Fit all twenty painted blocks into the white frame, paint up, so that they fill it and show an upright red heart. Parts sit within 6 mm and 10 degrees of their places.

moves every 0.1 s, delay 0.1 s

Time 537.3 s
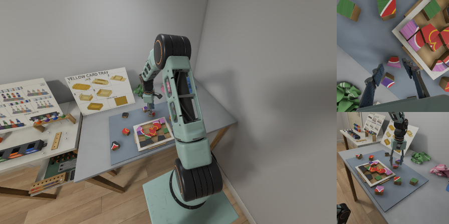C549 R469662394499600500488500401064e504536336

R501501500
hold
hold
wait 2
R499505500
R499510499
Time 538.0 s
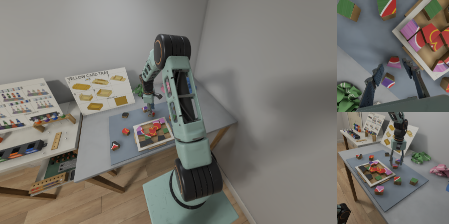C549 R470662394499600500488500401064e504536337

R500510499
R500506499
R500503500
hold
hold
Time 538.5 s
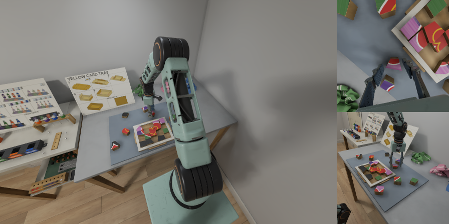C549 R469666394499600500488500401064e503538338

hold
R500500500500500500460
R500500500500500500460
R500500500500500500460
R500500500500500500460
R500500500500500500460
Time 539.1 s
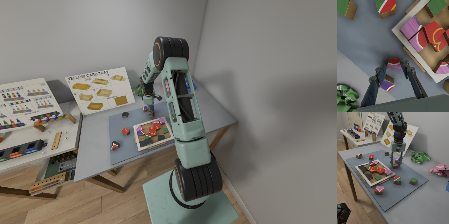C549 R469666394499600500488500401048e503538338

R500500500500500500490
R500500500500500500490
R500500500500500500490
R499496497500502500500
R497491492500505500500
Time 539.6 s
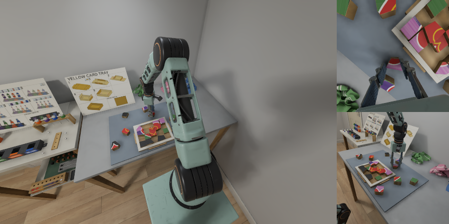C549 R469666394499600500488500401047e503538338

R494485482500510500500
R490480469500518500500
R487481460500524500500
R486488455499527500500
R486496458499525500500
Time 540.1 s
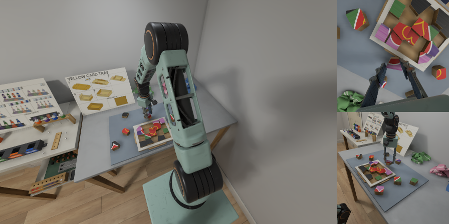C549 R464658379499600501458501409047e500528328

R487501463499522500500
R491504473499516500500
R496505485499509500500
R498505494499504500500
R499504498
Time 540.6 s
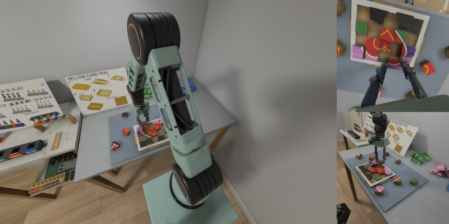C549 R459659364499600500433499426047e494522318

hold
R500501500
hold
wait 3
R500503500
R501506499
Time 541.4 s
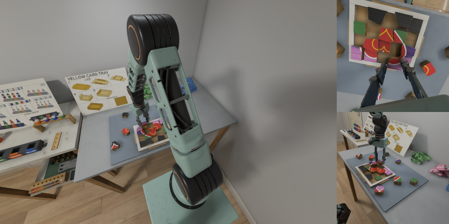C549 R459660363499600500432499426047e493523319

R501506499
R500505498
R498505499
R498506501501500499500
R499505501
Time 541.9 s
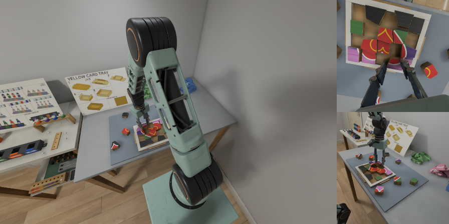C549 R459663363499600500432499426047e492525320

R500503500
hold
R500501500
hold
hold
R500501500500500500510
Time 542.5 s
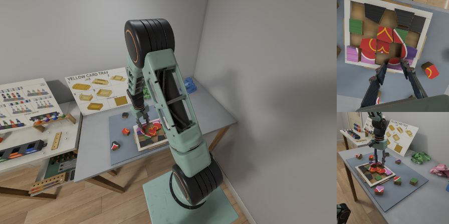C549 R459664363500600500432500426047e491525320

hold
hold
hold
R499498500
R499494501
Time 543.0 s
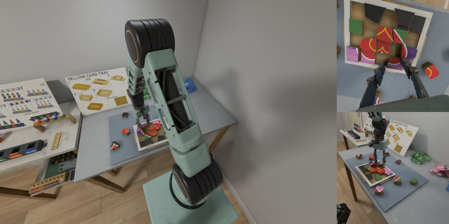C549 R459664363499600500432500426057e491525321

R492491505500505500500
R482490512500512500500
R471492520500519500500
R463496525500524500500
R457499528500528500500
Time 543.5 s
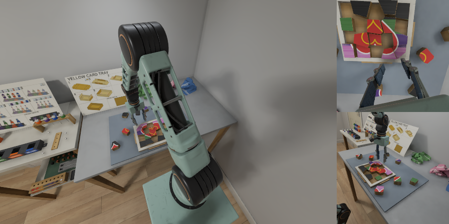C549 R449660369500600500418500443057e487527320

R456500528500528500500
R457500528501528501500
R457501528501528501500
R459502526501527501500
R464503523501523500500
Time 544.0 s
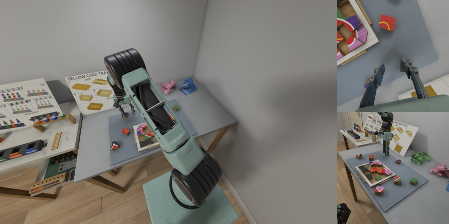C549 R426660385499600499400499493057e472543325

R474504517501517501500
R485505510501509501500
R494503505501504501500
R498503502
hold
